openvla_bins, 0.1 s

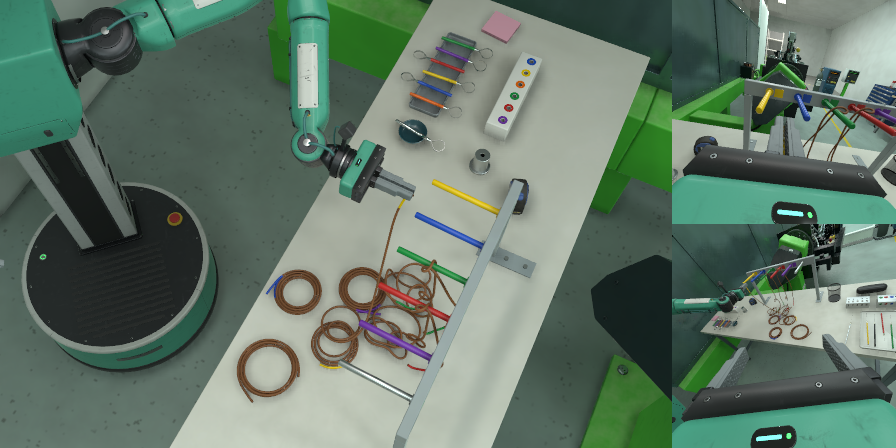R -553 122 1252, 90 12 41, 0 96 -27, 110. L 137 -62 1494, 89 42 -16, -44 80 -41, 4. Camera 2454, -1 -46 -89

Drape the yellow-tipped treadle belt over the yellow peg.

129 129 128 128 128 128 255 128 128 128 128 128 128 0
